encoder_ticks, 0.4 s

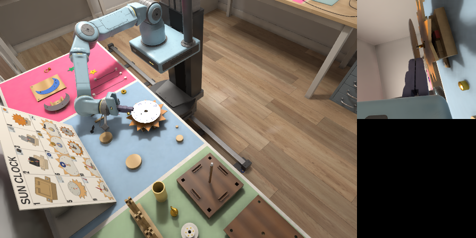R joints -7 79 50 65 8 87 126, 501 449 866, -69 72 -10, 7 -8 -99, 0. Torso joints 462. Base. Camera 693 1044 1525, -36 -50 -79, -76 65 -6
1974,2947,2619,2789,2133,3038,3481,0,462,0,0,2048

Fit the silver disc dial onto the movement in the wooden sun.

1971,2959,2614,2783,2131,3039,3472,0,462,0,0,2048
